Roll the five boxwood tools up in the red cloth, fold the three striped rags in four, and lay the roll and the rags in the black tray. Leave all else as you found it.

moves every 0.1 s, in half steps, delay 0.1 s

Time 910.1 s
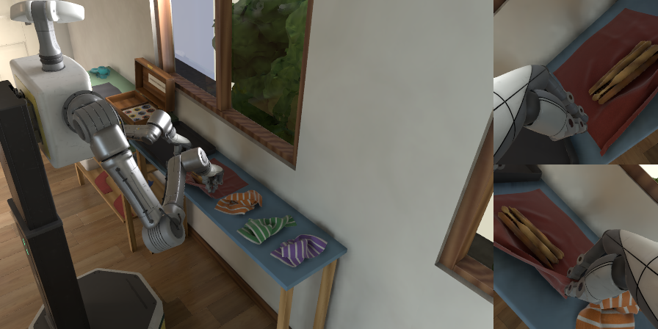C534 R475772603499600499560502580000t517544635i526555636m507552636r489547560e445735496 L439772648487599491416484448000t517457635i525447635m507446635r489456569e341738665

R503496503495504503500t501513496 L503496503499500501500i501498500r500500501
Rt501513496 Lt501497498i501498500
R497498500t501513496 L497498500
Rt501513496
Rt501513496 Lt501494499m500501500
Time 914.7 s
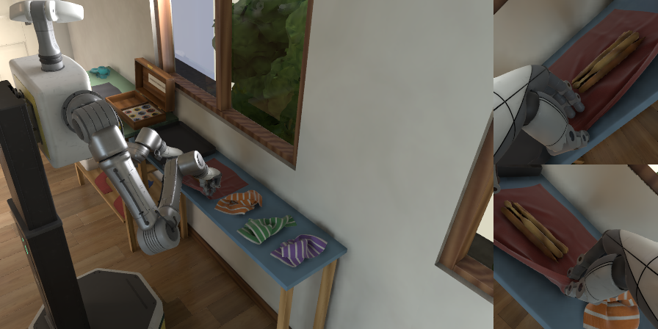C534 R472776601500600500562500579000t517544635i526554636m507552636r489547560e441737495 L435782640501600501415501447028t515472634i526427635m507427635r489457571e331743659

Rt501513496
Rt501513496
Rt501513496
Rt501513496 Lt500498500i500503500m500503500
Rt501513496 L500506500t501496500i500505500m500504500
Rt501513495 L501506501m500504500
Rt501513495 L503506503t501495500i500505500m500505500
Rt501513495 L504506504t501494500i500505500m500505500
Rt501513496 L505506507t501493500i500505500m500505500
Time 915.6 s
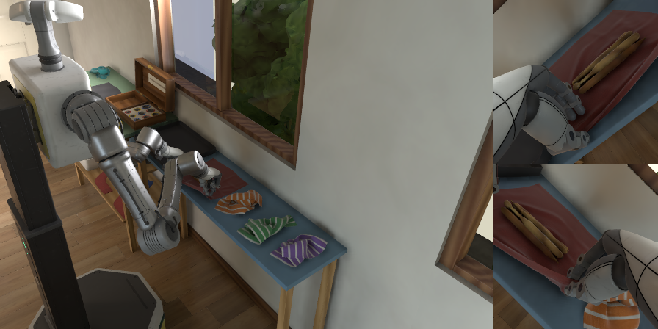C534 R472776601500600500562500579000t517544635i526554636m507552636r489547560e441737495 L436782640501600500415501447024t515473635i525433636m507433635r489457571e332743659

Rt502513496 L505506507t502491499i500505500m500505500
Rt502513496 L505506507t502490499i500505500m500505500
Rt502513496 L505506507t502489499i500506500m500505500e505496507
Rt502513496 L505506507i500506500m500505500
Rt501513496 L503506505t502491499i500506500m500505500
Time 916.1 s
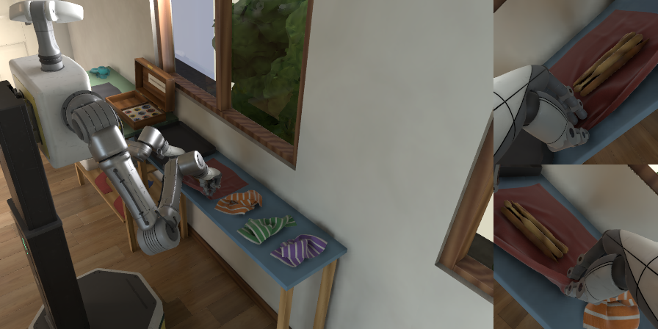C534 R472776601500600500562500579000t517544635i526554636m507552636r489547560e441737496 L437781642500600500415500447011t515468635i525441636m507441635r489457571e333742660

Rt501513496 Lt502491499i500506499m500505500
Rt501513496 Lt502491499i500506499m500505500
Rt501513496 Lt502491499m500504500
Rt501513496 Lt502491499
Rt501513495 Lt502491499
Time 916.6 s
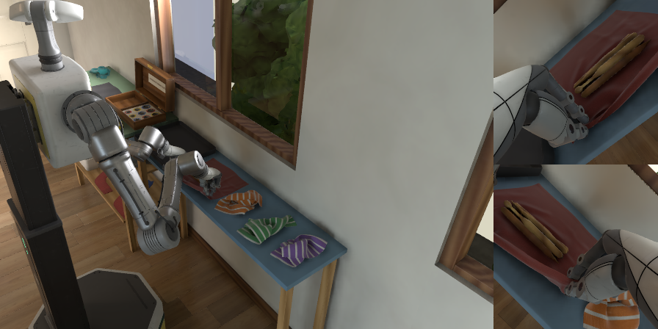C534 R472776601500600500562500579000t517544635i526555636m507552636r489547560e441737496 L438781642501600500415501447000t516464635i525450635m507448636r489457571e333742660

Rt501513495 Lt502490499
Rt501513495 Lt502489499
Rt501513496 Lt502488498
Rt502513496 Lt502489497i500501500m499502499
Rt502513496 Lt502485496i499503499m499504498r500500499
Rt502513496 L500504503500500500500t503481494i498505498m499506497r500500497
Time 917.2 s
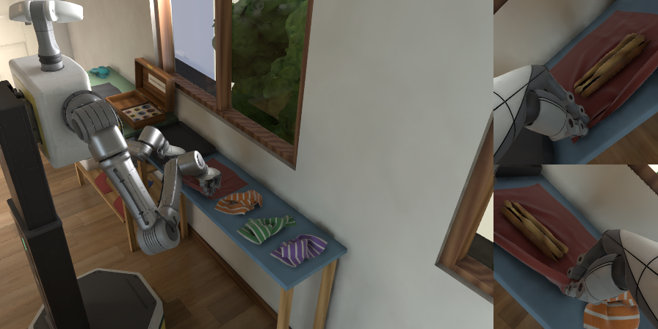C534 R472776601500600500562500579000t517544635i526554636m507552636r489547560e441737496 L438781642501600500415501447000t516462636i526449635m507448636r489457571e333742660

R500498500497500500500t501513496 L500498503499500501500t503480494m499507497
R501496501496502502500t501513496 L500488503500500503500t503480494r500500497
R500494503497502503500t501513496 L500478503499500504500t502481494r500500497
R500494503497502503500t501513496 L500474503496500504500t502481494r500500497
R501494501495502503500t501513496 L500476503496500504500t502482494r500500497
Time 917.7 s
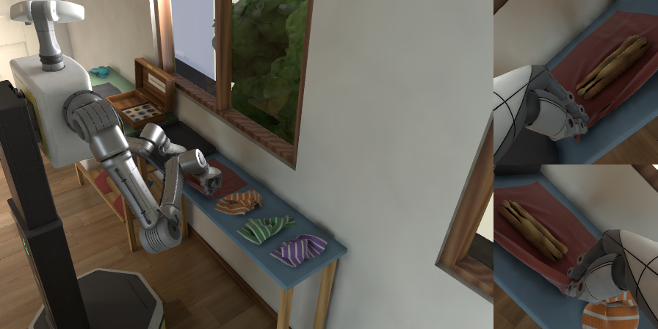C534 R473775602498600498562503578000t517544635i526555636m507552636r489547560e442737497 L438779643498600499415497447000t517460636i526448635m506449636r489456567e335741661

R503494503493502505500t501513495 L502480504496500507500t502482494r500499497
R506492505493502505500t501513495 L505484507496500507500t502482494r500499497
R507492507492504506500t501513495 L509486511495500509500t502482494r500499497
R507490507492506506500t501513496 L511484512495500509500t502482494
R507490507492506506500t501513496 L511486512495500509500t502482494r500499498
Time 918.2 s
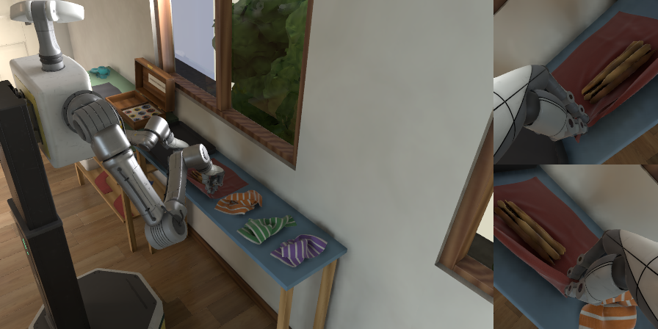C534 R474774603493599492564511576000t517544635i526554636m507552636r489547560e446736501 L439774644491599494415490448000t517459636i526448635m506449636r489455562e339740663

R507490507492504506500t501513496 L511488512495500509500t502482494
R505492507495502506500t501513496 L508490509496500507500t502482494r499498499
R503494505497502503500t501513496 L505492507t502482494
R501496501499502501500t501513496 L502496504t502482494
R499498499t501513496 Lt502482494
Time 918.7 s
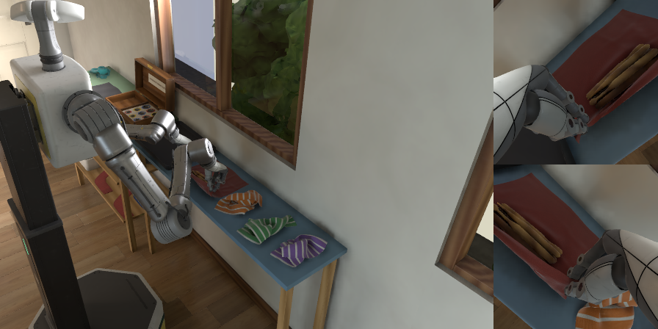C534 R476772604489599487566517573000t517544635i526555636m507552636r489547560e449735507 L442772647486599491416483448000t517459636i526448635m506449636r489453560e345738665

Rt501513496 Lt502482494
Rt501513496 Lt502482494
Rt501513495 Lt502482494
R500498500t501513495 L499498499499500501500t502482494
R503498503497500503500t501513495 L501498501497500503500t502482494
R507500507493502505500t501513496 L507500507496500507500t502482494
R511502512491504508500t501513496 L512502511494500510500t502482494
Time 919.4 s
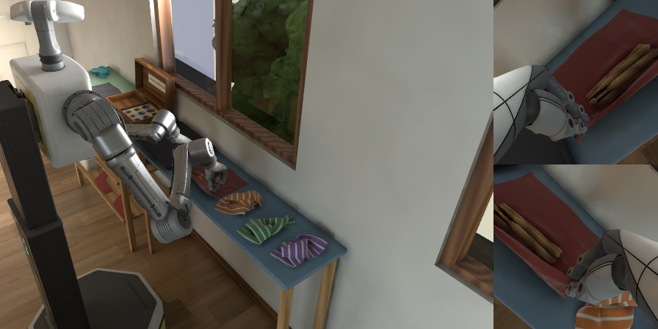C534 R476772604488598486566518573000t517544635i526554636m507552636r489547560e450735507 L442772647485598490416482448000t517459636i526448635m506449636r488453560e346737665

R514500515489504509500t501513496 L516500512492500512500t502482494
R516500515491504510500t501513496 L516500512492500512500t502482494
R515500513491502510500t501513496 L513500512492500512500t502482494e533484511
R513502512491502508500t501513496 L512502511494500510500t502482494
R512502511491500508500t501513496 L510502509495500509500t502482494
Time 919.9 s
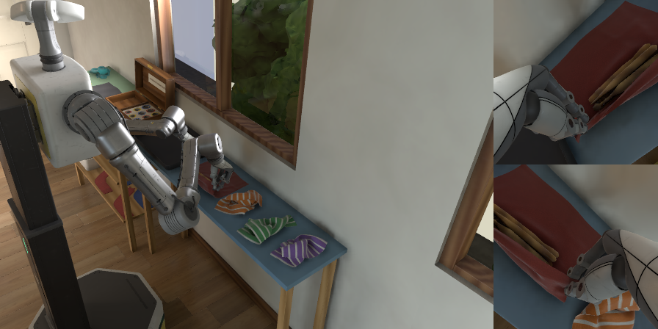C534 R480773607479595478566530569000t517544635i526555636m507552636r489547560e455733516 L446773650474595484419470450000t517459636i526448635m506449636r488453560e353735666

R512504511492500506500t501513496 L510504509495500509500t502482494
R510506509493500507500t501513495 L510506509495500509500t502482494
R509506511495500506500t501513495 L510506506496500507500t502482494
R509506508495500506500t501513495 L507506507496500507500t502482494
R506504505t501513496 L503504505t502482494
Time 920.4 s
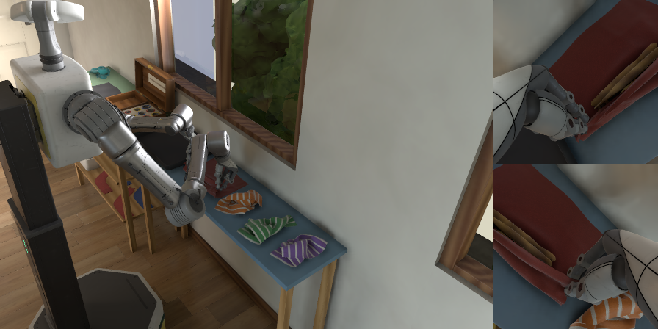C534 R483774610472592472564540566000t517544635i526555636m507552636r489547560e458731523 L449774652466592479422460452000t517459636i526448635m506449636r488453560e359732667

R503502503499500501500t501513496 L502502504499500501500t502482494
R500500500t501513496 Lt502482494
Rt501513496 Lt502482494
Rt501513496 L499498499t502482494
Rt501513496 Lt502482494
R500500500t501513496 Lt502482494
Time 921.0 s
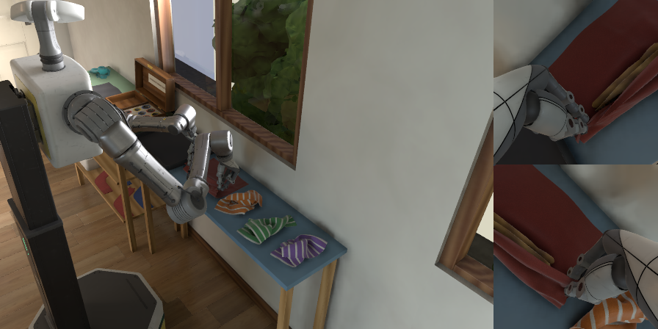C534 R484775611471591470563542565000t517544635i526555636m507552636r489547560e459731525 L449775653464591478423458452000t517459636i526448635m506449636r488453560e360731667

R500500503497500500500t501513495 L499498501499500501500t502482494
R503502505t501513495 L499500501t502482494
R507504507499500501500t501513495 L501500501499500501500t502482494
R509506508499500501500t501513496 L501502501499500501500t502482494
R510506509499500501500t501513496 L501502501497500503500t502482494
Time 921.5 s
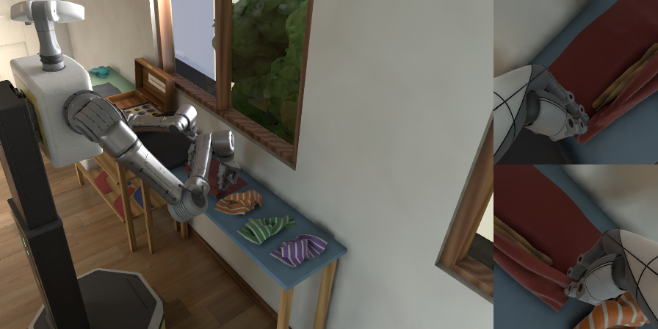C534 R485776612470590469562544565000t517544635i526554636m507552636r489547560e460730527 L450775653463590477423457452000t517459636i526448635m506449636r488453560e361731667

R509508511499500501500t501513496 L501502501t502482494
R506506508499500501500t501513496 L501500501499500501500t502482494
R503502505t501513496 Lt502482494
Rt501513496 Lt502482494
Rt501513496 Lt502482494
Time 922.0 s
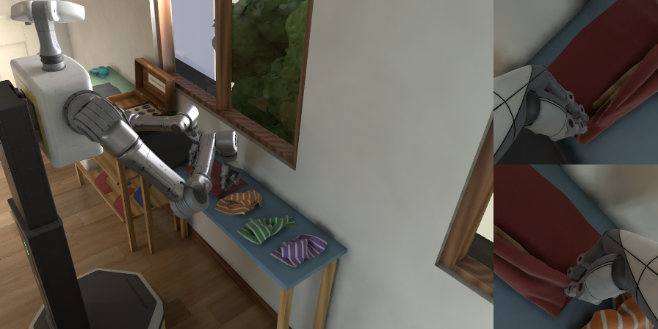C534 R488778614469589467562545564000t517544635i526555636m507552636r489547560e461729530 L450776654462589476424455453000t517459636i526448635m506449636r488453560e362730667

Rt501513496 L497500500t502482494
Rt501513495 Lt502482494
Rt501512496i498493498m500495497 Lt502483495i498506498m500505497
R500498500t500503498i499501500m500503499r500498503 L500498500t501493496i500498500m501496498r501502503
Rt498490499i500513500m500516500r500497507 Lt499507498i501486501m501484499r501503507
Rt497482499i500518500m500521499r500499507 Lt498515498i500483500m500482500r500501508
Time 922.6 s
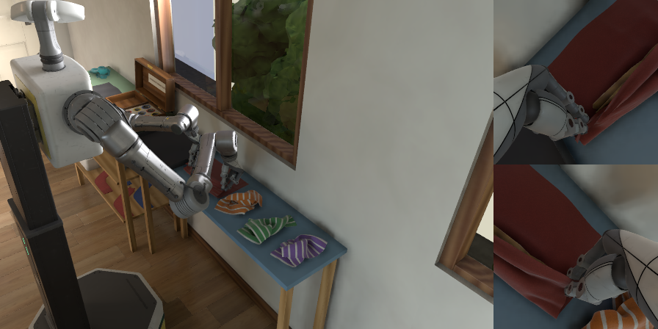C534 R488778614469589467562545564000t517544635i526555636m507553636r489546561e461729530 L450776654462589476424455453000t517459636i526448635m506447636r489454561e362731667

Rt497482500i500519500m500519500r500498507 Lt497516500i500479500m500481501r500502507
Ri499511500m500510500r500499505 Lt498510500i499486499r500501505
Rt499496500i499504499m500503500 Li500493500
Rt500499500
hold
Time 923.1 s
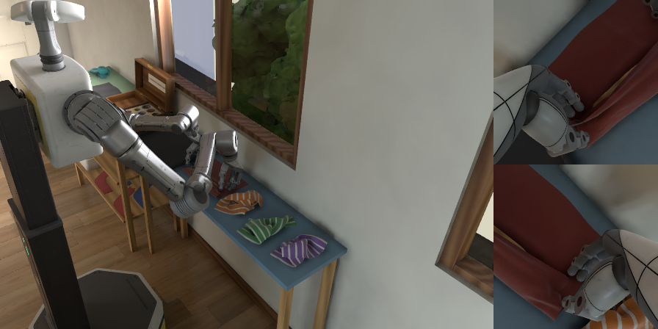C534 R488778614469589467562545564034t515526634i525576636m507576635r489543571e461729530 L451776654462589476424455453032t515474634i526425635m507425635r489457571e363730667

hold
L497500500
R500498500 L499500501
R503498503 L501502501
R504498504
R504498504 L501500501
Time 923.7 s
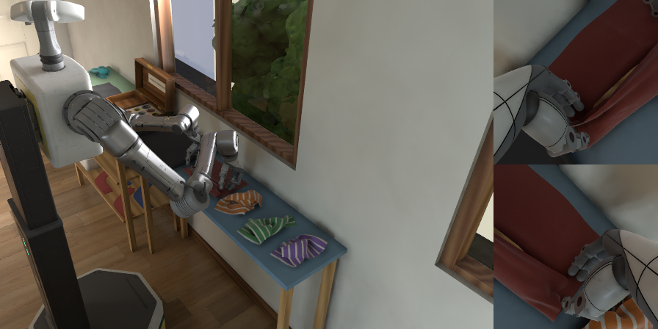C534 R488778615469589467562545564034t514526634i525575635m507575635r489543571e461729531 L451777654462589476424455453033t515474634i526425635m507424635r489457571e363730667

R504498504 L504500504
R506498505501500499500 L507500507501500499500
R507498507504500496500 L510500509504500496500
R509496508505498494500 L512500511505500494500
R509496508505498494500 L515500513505500491500
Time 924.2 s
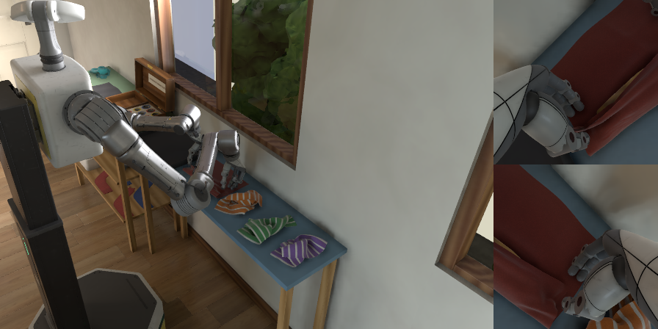C534 R490778616470590469562543565034t514526634i525575635m507575635r489543571e462729532 L453777656463590477423457452033t515474634i526425635m507424635r489457571e364730667

R512496508507498493500 L516498515505500491500
R512496511509498492500 L518498516505500491500
R512496511509498492500 L518498516506500490500
R512496511508498491500 L518500513505500488500
R512496508508496491500 L516498515506500487500
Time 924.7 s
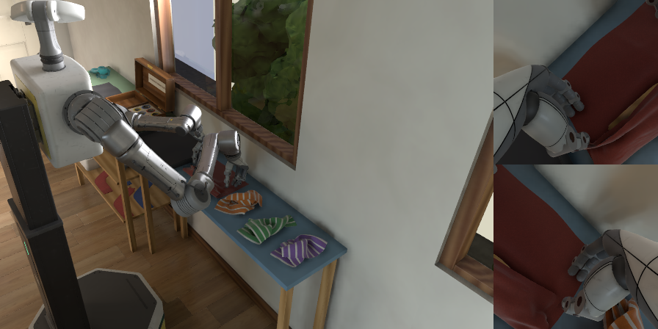C534 R494778619476594474564535569034t514526634i525575635m507575635r489543571e462729531 L459777660470594482420465450033t515474634i526425635m507424635r489457571e365729668

R512492508511494491500 L516494515508500488500
R513486509515492489500 L518488513509502487500
R513482509516490488500 L519482512510504482500
R515480508518488486500 L519478514510506480500
R515478508518488486500e507494477 L518478513510508480500
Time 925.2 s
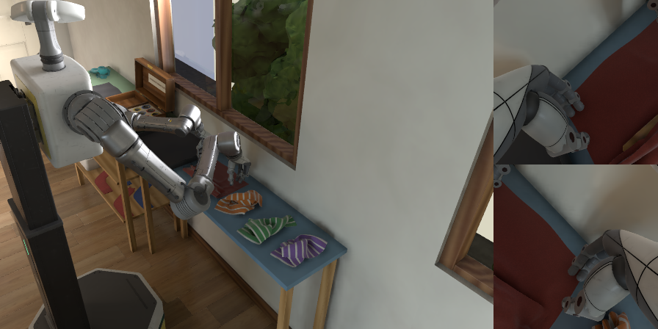C534 R499775622487598484561520577034t514526634i525575635m507575635r489543571e462729528 L464775664483598490416480450033t515474634i526425635m507424635r489457571e364729669

R512480505513490488500 L516480512509506484500
R507484504511492491500 L512484508508504488500
R504488504508494494500 L507488504505504491500
L501494501
hold
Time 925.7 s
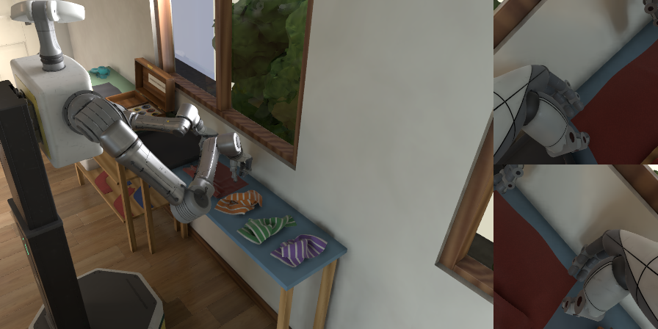C534 R502771624496600494556507583034t514526634i525575635m507575635r489543571e463728523 L469771667493600497412493453033t515474634i526425635m507424635r489457571e362729670

hold
R499498499
hold
Rt500502500i500499500m500498500 Lt500498500i500502500m500502500
R500502503501504499500t500504499i501500500m500499499 L500502503501498499500t500496499m500502499r500500499
R503506508503508497500t500501500i500501500m500500501 L502506507501496496500t500500501i500501500m500501500r500499500
R508510512503512497500m500501500 L505510510501494496500t500501500r500500501
R509512514505514497500t500503500i500499500m500498500r500500499 L508514512502494494500t500501500r500500501
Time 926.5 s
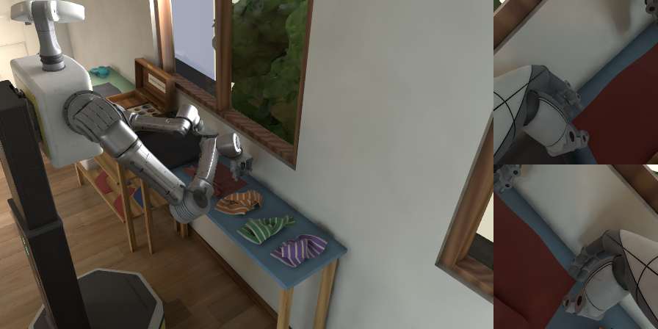C534 R502772625497600495558506581031t515528634i526575635m507574635r489543571e462729523 L469772667495600497412494452029t515472634i526426635m507426635r489456571e361729670

R509516516507516495500t501509498i500496499m500496498r500500497 L512516513504494493500e505498497
R508516515505516494500t501510498i500495500m500495499 L509518514504494496500t500499500
R508516512504512496500t499497501i500499501m500501501r500500501 L506514511504496496500
R505516507503508497500i500501501 L505514507501498496500
R502514504t499493501m500503501 L502514504
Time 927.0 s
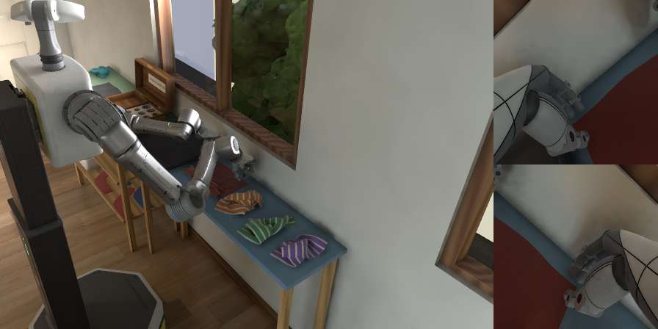C534 R505777629499600499568501573021t516535633i525572635m507571634r489543569e457732528 L472777671499600500415499448030t515472634i526426635m507426635r489456572e362729669

R499512501 L500514500
R500512500 L499514499
R500514500 L499512501
R500512500 L499510501
R499510499 L499510499
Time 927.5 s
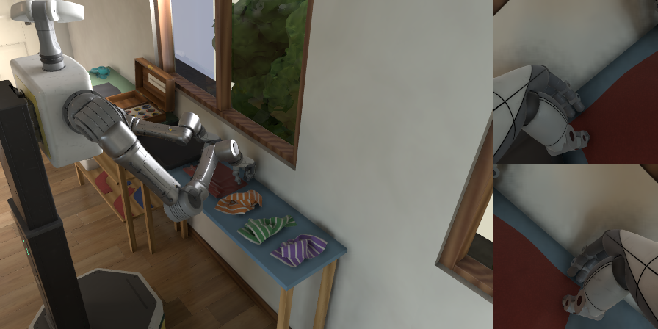C534 R506781630500600500569500572030t515528634i525573636m507574635r489543571e456733529 L473781672500600500415500447030t515472634i526426635m507426635r489456572e362730667

R499506499 L499508499
hold
R499504499
L499506499m500501500
hold
Rt500499501 Li499500500
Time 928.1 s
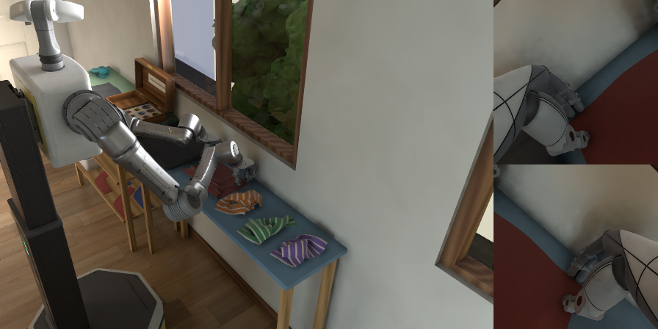C534 R506782630500600500569500572030t515528634i525574635m507574635r489543571e456733530 L473782672500600500415500447030t515472634i526426635m507427635r489456572e362730667

Rt500501501i500497500m500497500 Lt500499500i500502500m500502500
R497504497t501504500i500495500m500495500 L494506498t501496500i500505500m500505500
R494506495t501505500i500495500m500495500 L493506496
R493506493t501505500i500495500m500495500 L491506495i500506500m500505500
R494506495t501504500i500495500m500495500 L491506495t501496500i500506500m500505500
R493506496t501504500i500494500m500495500 L491506495i500506500m500505500
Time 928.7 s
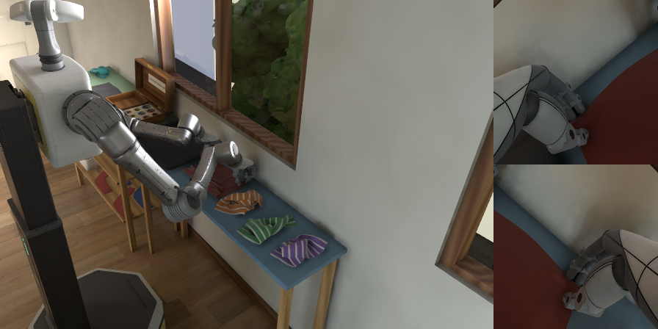C534 R506782629500600500569500572019t516532634i526568636m507567635r489543571e455733529 L472782671501600500415501448021t515468634i526430636m507432635r489456572e362731667

R493506496t501504500i500494500m500495500 L490506496t500497500i500507499m500505500
R493506493t501504500i500494500m500495500 L490506496t500497500i499508499m500505500
R493506493t501504500i500493500m500495500 L490506496t501497500i499507499m500505500
R493506493t501504500i500492499m500494500 L490506496t500497501i499506500m500505500
R493506493t501504500i500491499m500494500 L491506495t500497501i500505500m500505500
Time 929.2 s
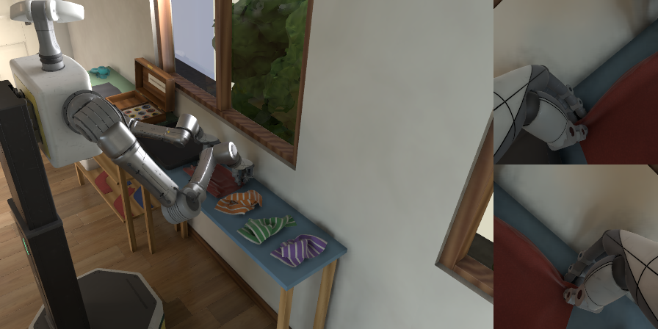C534 R505782628501600501569499572006t516538634i526561637m507559636r489543571e455734528 L471782670501600500415501447007t516463634i526438635m507441635r489456572e360732667

Rt501504500i499492498m500494499 L493506496t500497501i500506500m500505500
Rt501504500m500494499 Lt501495500i500507499m500506500
Rt501505500 Lt501495500i500507499m500506499
R497506497t500503499i499498499m500498499 Lt501494500i500506499
Rt501508497i498495498m499495497r500500499 Lt501496499i499502499m500503499
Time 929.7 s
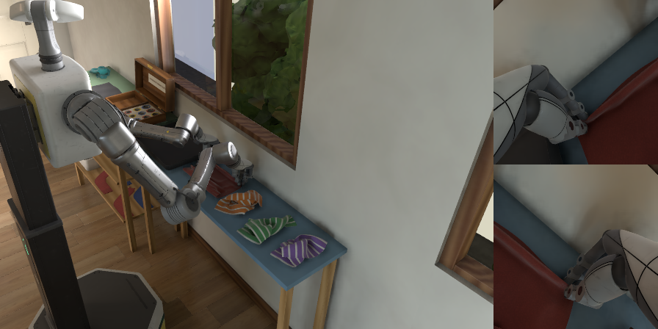C534 R504782628501600500569499572000t517541635i526555636m507555636r489543571e454734527 L470781670501600500415500447000t517459635i527445636m507446636r489456572e360732667

Rt501513495i498492497m499493496r500500497 Lt501491497i498505498m499506497r500500498
Rt501513496m499492497 Lt502486495i497507497m499508496r500500497
Rt501513496r500500497 Lt502485495i498508497m499509496r500500497
Rt501513496r500500497 Lt502485495r500500497
R497504497t501513496r500500497 L496506499500498500500t502485495r500500497
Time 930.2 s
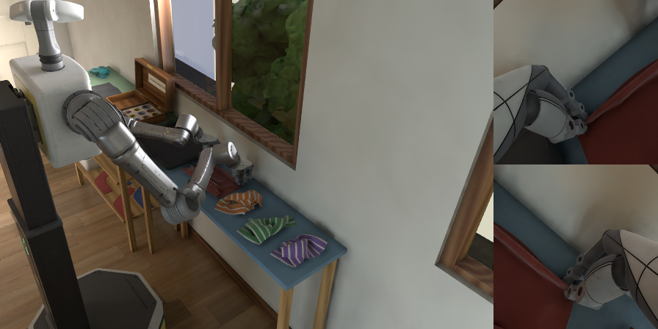C534 R504782628500600500569499572000t517541635i527554635m507554636r489544567e454734527 L470781670500600500415500448000t517459635i526446635m507446636r489456569e360732667

R496500496t501513496r500500497 L496502499t502485495i497507498r500500497
R494494495500500500500t501513496r500501497 L494494498501500499500t502485495r500500497
R493484493501500499500t501513496r500501497 L493486496t502485495r500499497
R493476493503500497500t501513496m499493496r500501497 L491478495503500497500t502484495r500499497
R493474493504500496500t501514496r500501498 L490476494503500497500t502484495r500499497
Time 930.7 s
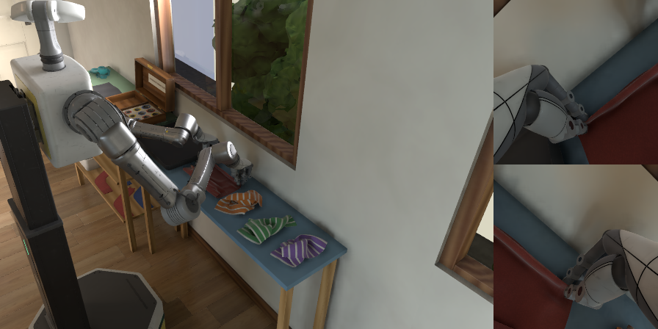C534 R503780627501600501569499572000t517541635i527554635m507554636r489545562e454735526 L470780670501600501415501447000t517459635i526447635m507447636r489456564e359732667

R491476492t501513495 L490476494501500496500t502484495
R491478492503500497500t501513495r500502499 L490478494501500496500t502484495r500499498
R490478491503500497500t501513495 L487478494504500496500t502484495
R487478488504500496500t501513496 L484478491504500496500t502484495r500498499
R482478487504500496500t501514496 L481478488502500494500t502485495e486502506
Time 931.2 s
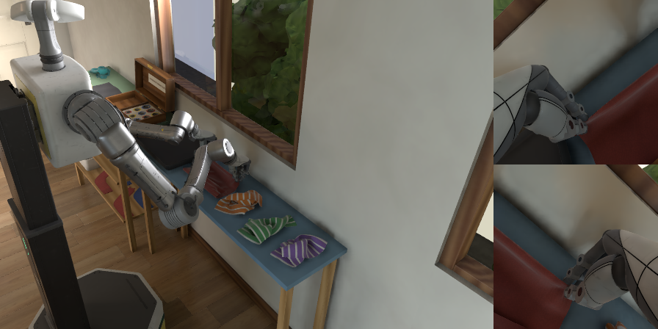C534 R501774625504600504569494572000t517541634i527553635m507554636r489547560e453735523 L467774668505600503415506447000t517459635i526446636m507447637r489454561e356733667

R481480486504500496500t501514496 L481480488502500494500t502485495
R481482486505500497500t501513496 L478482489504500496500t502485495
R482482484505500497500t501513496 L479482487504500496500t502485495
R481482483505500494500t501513495 L479482484502500494500t502485495
R475484480505500494500t501513495 L475484483504500493500t502485495
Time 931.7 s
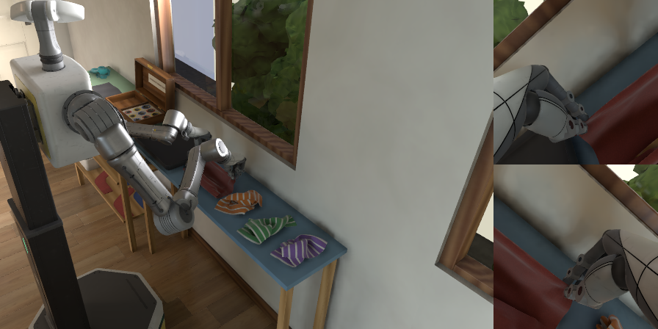C534 R497769622508599509569488571000t517541635i527554635m507554636r489547560e450737517 L463769665510599506416512447000t517459635i526446636m507447637r489453560e351735667

R472484478505500494500t501513496e484506473 L470486479505500494500t502485495
R469486475505500494500t501513496e483506468 L466486478505500494500t502484495
R469488475505500494500t501513496 L467486476504500493500t502484495
R469488478505500494500t501513496 L469488478504500493500t502485495
R473490482505500494500t501513496 L473490482505500494500t502485495
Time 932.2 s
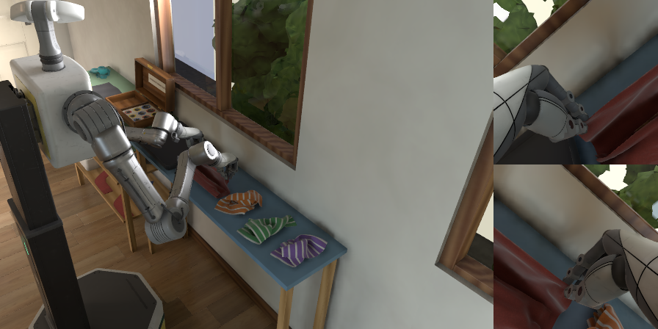C534 R490765616513598514568481571000t517541635i527554635m507554636r489547560e444739509 L456765659517598510417519448000t517459635i526446636m507446637r489453560e343738665

R481494486t501513496 L479494487t502484495
R488496489501500499500t501513496 L488496492501500499500t502484495
Rt501513496 Lt502484495
Rt501513496 L496500499t502484495
Rt501513496 Lt502484495
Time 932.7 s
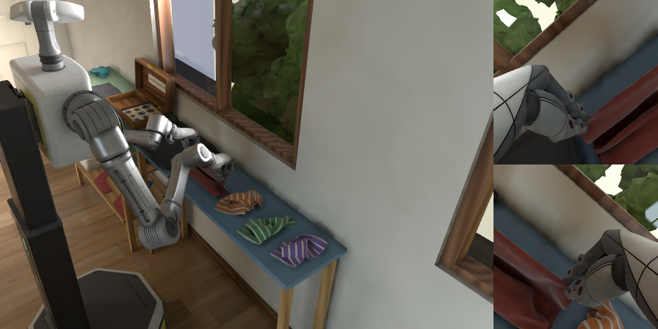C534 R487764614516597516568478570000t517541635i527554635m507554636r489547560e440740505 L453764657519597512417522448000t517459635i526446636m507446637r489453560e339740663

Rt501513495 Lt502484495
Rt501513495 Lt502484495
R497498497501500499500t501513496 L496498499501500499500t502484495
R494500495t501513496 L493500496503500497500t502484495
R487500491504500496500t501513496 L487500491502500494500t502484495e486500501
R481500486507500493500t501513496 L481500486504500493500t502484494
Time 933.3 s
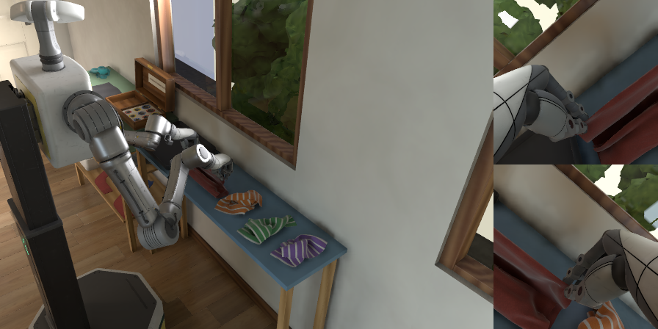C534 R486764613516597517568477570000t517541635i527554635m507554636r489547560e439741504 L452764656520597513418524448000t517458636i526446636m507446637r489453560e338740663

R475500480509500492500t501513496 L473500482506502490500t502484494
R472500478509500492500t501513496 L470502479508502488500t502484494
R472502478509500490500t501513496 L470502479508500488500t502484495
R473504479509500490500t501513496 L472504480506500490500t502484495
R475506480508500491500t501513496 L473506482506500490500t502484495
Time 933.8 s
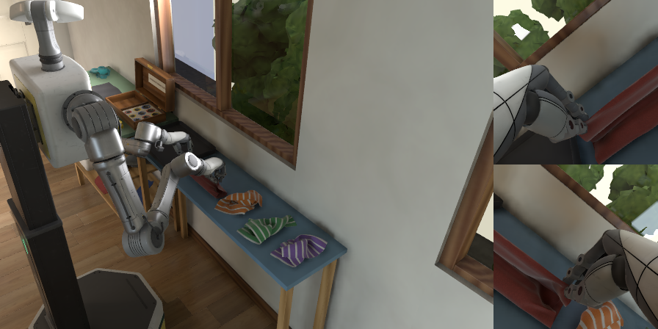C534 R480765608524594524565466567000t517541635i527554635m507554636r489547560e429743497 L446765651529594518420535450000t517459635i526446636m507447637r489453560e330742660

R476508482509500492500t501513495 L476508484506500490500t502484495
R478512483509500492500t501513495 L476512484506500490500t502484495
R478516483508500491500t501513496 L476514484506500490500t502484495
R478518483508500491500t501513496e453502480 L476518484505500488500t502484495e471504490
R479518484508500491500t501513496e452502484 L478520486505500491500t502484495
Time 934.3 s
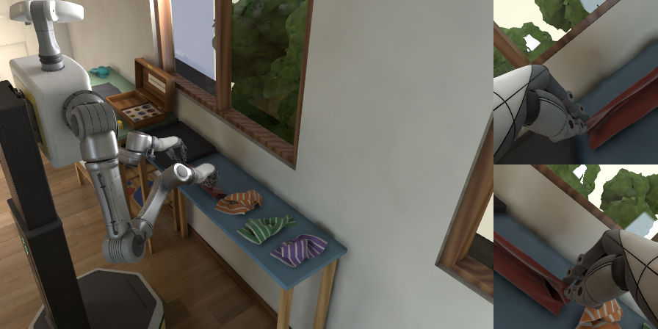C534 R474768604531590531563456564000t517541635i527554635m507554636r489547560e416744491 L440767647538590524424544453000t517459635i526446636m507446637r489453560e321744655

R485520487507500493500t501513496e450504490 L484520488505500491500t502484495
R488520489508500494500t501513496 L487520491505500491500t502484495
R491518492508500494500t501513496 L490520494505500491500t502484495
R494516495507500493500t501513496 L491518495504500493500t502484495
R496516496505500494500t501513496 L493516496504500493500t502484495
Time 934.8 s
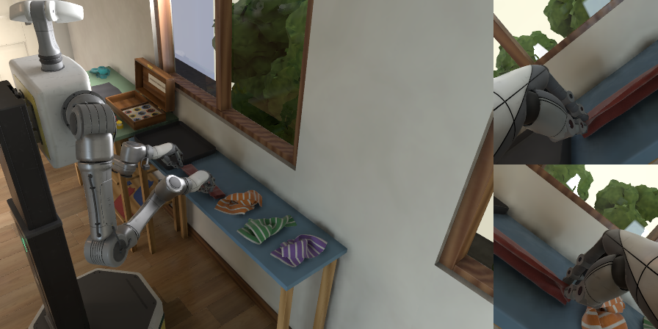C534 R471772602536585538559448561000t517541635i527554635m507554636r489547560e402745488 L437773645544585528428553455000t517459636i526446636m507446637r489453560e315745652

R496516496505500494500t501513496 L494516498504500493500t502484495
R497516497505500494500t501513495 L496516499502500494500t502484494
R497516497504500496500t501513495 L497514497504502496500t502484494
R497510497504500496500t501513495 L497512497504502496500t502484495
R497508497t501513496 L496508499t502484495
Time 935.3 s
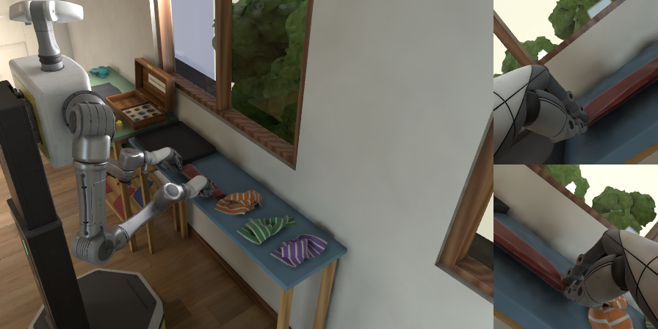C534 R471777601540582541557443559000t517541634i527554635m507554636r489547560e392746492 L436777644549582531431558457000t517459635i526447636m507447637r489453560e313745651

Rt501513496 L497504500t502484495
Rt501513496 Lt502484495
Rt501513496 Lt502484495
Rt501513496 Lt502484495
Rt501513496 Lt502484495
Rt501513496 Lt502484495
Rt501513496 Lt502484495
Rt501513496 Lt502484495
Rt501513496 Lt502484495
Rt501513496 Lt502484495
Rt501513496 Lt502485495
R500498500499500501500t500507497i498498499m500499498r500499502 L499498499499500501500t501491496i499502499m499502497r500501502
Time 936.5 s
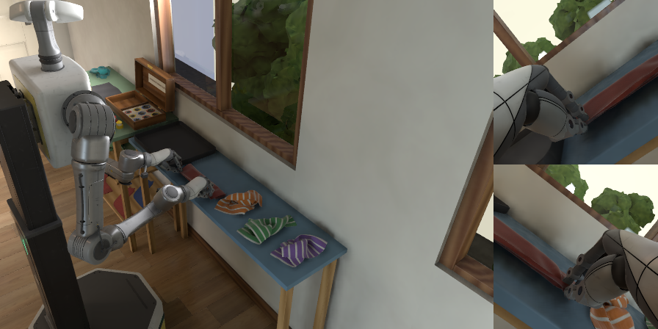C534 R471778601541581542556442558000t517541635i527554635m507554636r489547560e388747494 L436778644550581531431558457000t517459636i526446636m507446637r489453560e312745651

R500498500495500506500t499495499i500510501m500511499r500499505 L500498500495500506500t499504498i501488502m500489499r500501505
R501496501489500512500t498486499i500519500m500520500r500496508 L501498501491498513500t498514499i501481500m499485498r500504508
R501498501485500516500t497483500i499520500m500519500r500497507e597488466 L501496501488498519500t497517500i500481500m500481500r500502506
R501498501480500520500t498488500i499513499r500499506 L501496501487500523500t498512500i499488498m500487500r500501506
R501496501477500523500 L501496501485500526500r500500504
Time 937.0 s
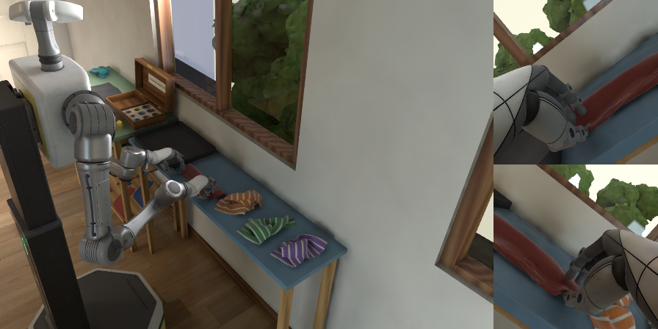C534 R471778601535587536561450562024t515531634i526570636m507572635r489543568e401745489 L436778644542587526427550453022t515469634i526430636m507432635r489456568e314746650

R499496501479498521500t500499500i500501500 L503496500485500526500i500499500
R499496501480498520500 L501496499486500525500e534496516
R499498501481500518500 L500498500487500521500
R497500500481500518500 L499500499487500521500
R496502499483500517500 L499502499488500519500
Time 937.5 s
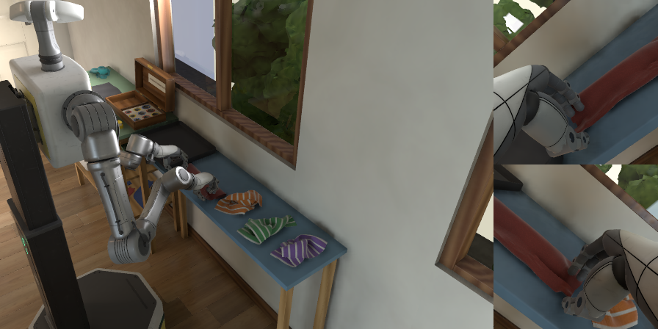C534 R471778601518596519567474569034t514526634i526575636m507576635r489544571e421743490 L436778644522597514418526449033t515474634i526425636m507425635r489456572e321745653

R496502499484500515500 L497502497488500519500
R496502499487500512500 L494504498491500516500
R496502496489500509500 L496502496494500513500
R493502493493500507500 L494502495495500509500
R490502494495500506500 L493502493496500507500
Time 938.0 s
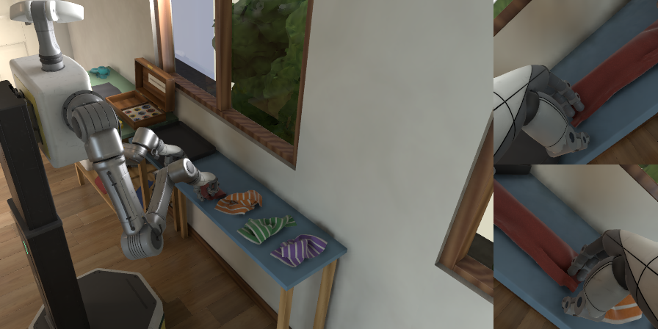C534 R469779600506600506569492572034t515526634i526575636m507576635r489544571e429742494 L435780643507600504415508447033t515474634i526425636m507425635r489456572e326745655

R490502494496500504500 L490502494
R488502492497500503500 L488502492497500503500
R487502491497500503500 L487502491497500503500
R485502490 L487502491497500503500
R485500490497500500500 L485500490
